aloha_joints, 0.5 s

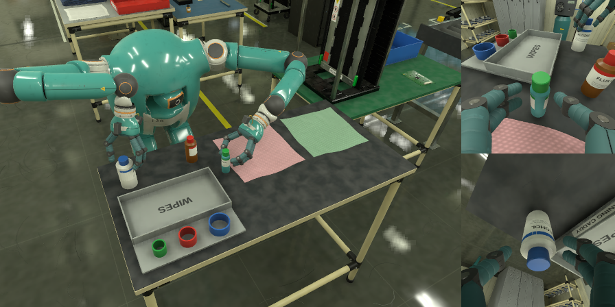R joints 139 81 -89 134 95 -94 35, 434 -230 98, 24 -25 -94, 71 71 0, 73, tips 0 -47 145, 12 43 147, -12 43 147. L joints 80 82 -50 117 -58 31 -133, 519 88 63, 23 -85 -47, -96 -26 0, 45, tips 0 31 146, 12 -31 147, -12 -31 147. Torso joints 322. Base. Camera 1265 -288 798, -67 34 -66, 45 89 1
[1.389, 1.439, -0.880, 2.042, -1.016, 0.542, -2.314, 0.35, 0.000, 0.031, 0.146, 0.012, -0.031, 0.147, -0.012, -0.031, 0.147, 2.434, 1.419, -1.562, 2.337, 1.651, -1.643, 0.615, 0.58, 0.000, -0.047, 0.145, 0.012, 0.043, 0.147, -0.012, 0.043, 0.147, 0.322, 0.000, 0.000, 0.000]

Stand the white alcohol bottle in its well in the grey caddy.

[1.391, 1.440, -0.882, 2.043, -1.021, 0.541, -2.310, 0.21, 0.000, 0.022, 0.146, 0.012, -0.021, 0.147, -0.012, -0.021, 0.147, 2.411, 1.421, -1.569, 2.341, 1.624, -1.628, 0.615, 0.45, 0.000, -0.039, 0.145, 0.012, 0.034, 0.147, -0.012, 0.034, 0.147, 0.322, 0.000, 0.000, 0.000]
